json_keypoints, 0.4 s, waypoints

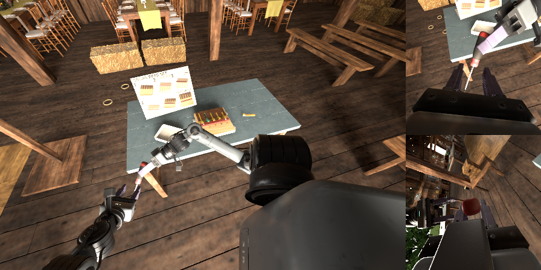R 476 -276 212, 68 65 -34, 21 -61 -76, 32. L 482 -187 235, 21 -76 -61, -97 -9 -22, 44. Head -80 53. Camera 173 -73 819, 11 -59 -80, -98 -18 0
{"right": {"points": [394.7, -354.3, 252.6, 470.9, -260.1, 232.2, 482.0, -292.3, 192.5]}, "left": {"points": [457.3, -95.5, 309.0, 450.9, -189.6, 228.2, 513.3, -184.0, 242.2]}, "head": [-1.394, 0.927]}

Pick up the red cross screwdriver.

{"right": {"points": [395.2, -353.8, 252.1, 474.4, -269.1, 219.5, 478.6, -281.3, 204.2]}, "left": {"points": [456.6, -95.5, 308.2, 446.0, -185.0, 222.8, 507.4, -187.1, 241.6]}}
